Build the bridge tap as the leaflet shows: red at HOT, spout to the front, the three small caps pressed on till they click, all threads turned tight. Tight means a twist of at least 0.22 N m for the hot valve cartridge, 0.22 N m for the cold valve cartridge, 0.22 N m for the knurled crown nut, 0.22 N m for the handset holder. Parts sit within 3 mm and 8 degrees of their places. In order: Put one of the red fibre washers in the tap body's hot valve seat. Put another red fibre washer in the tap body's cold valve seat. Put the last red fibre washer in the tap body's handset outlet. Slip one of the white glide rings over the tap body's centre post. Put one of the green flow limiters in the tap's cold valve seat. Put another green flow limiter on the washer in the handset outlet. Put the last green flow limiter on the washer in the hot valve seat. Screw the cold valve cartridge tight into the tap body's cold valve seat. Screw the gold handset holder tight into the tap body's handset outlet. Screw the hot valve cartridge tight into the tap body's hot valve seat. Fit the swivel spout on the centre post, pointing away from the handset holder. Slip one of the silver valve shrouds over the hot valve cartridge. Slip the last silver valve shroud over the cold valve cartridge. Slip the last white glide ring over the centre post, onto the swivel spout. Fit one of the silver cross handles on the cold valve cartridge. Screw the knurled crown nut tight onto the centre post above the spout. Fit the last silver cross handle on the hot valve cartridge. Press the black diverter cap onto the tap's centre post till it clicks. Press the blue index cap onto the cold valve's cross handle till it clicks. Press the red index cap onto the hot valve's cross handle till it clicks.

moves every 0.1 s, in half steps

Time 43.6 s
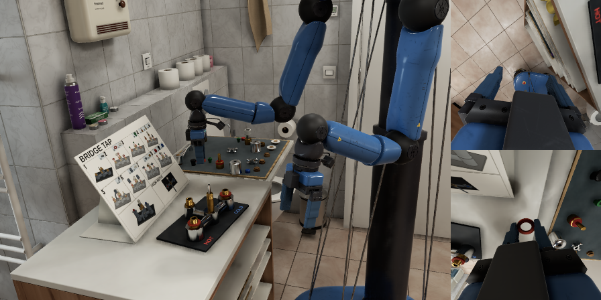C521 R473647605500600500504500600035e551604614 L541638478482598491457500590094e619609515

R491482394500480500500
R491482394498480500500
R491482394498480500500
R491482394498480500500
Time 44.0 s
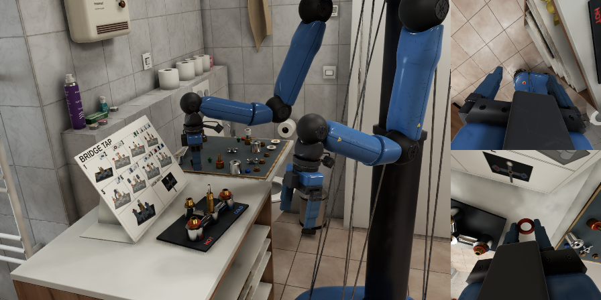C521 R471643582500600500488500599035e546602606 L541638478482598491457500590094e619609515

R491482394500480500500
R491482394500480500500
R491482394498482500500
R493482394498482500500
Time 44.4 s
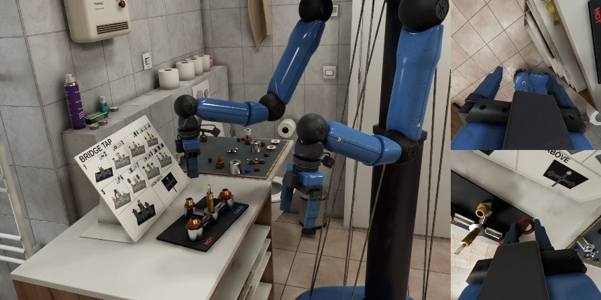C521 R469640559500600500474500597035e539596596 L541638478482598491457500590094e619609515

R493484394500480500500
R491490398500480500500
R492498406498482500500
R494510434498488500500
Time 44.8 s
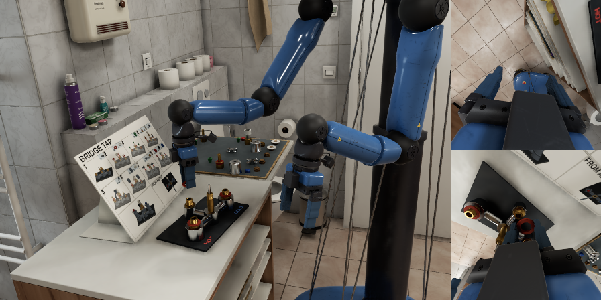C521 R467639537500600501460500592035e533588583 L541638478482598491457500590094e619609515

R497516466498494500500
R499512488
hold
hold
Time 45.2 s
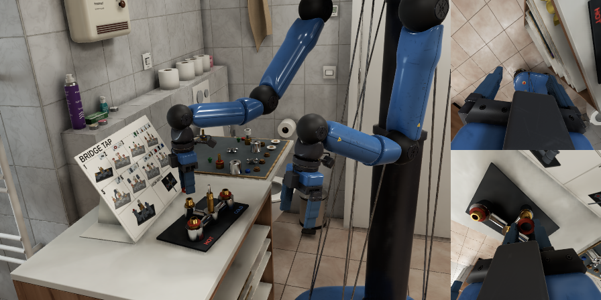C521 R467641534500600500459500591035e532585581 L541638478482598492457500590094e619609515

hold
hold
hold
hold
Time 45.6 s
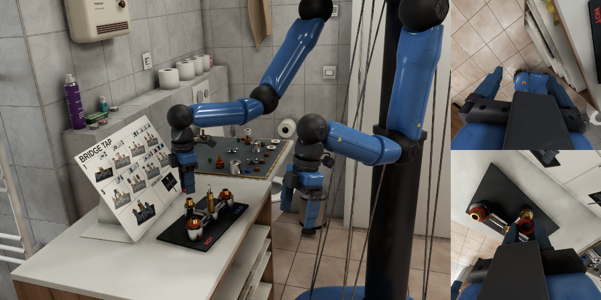C521 R467641534500600500459500591035e532585581 L541638478482598492457500590094e619609515

hold
R502514502
R502528502
R502532500
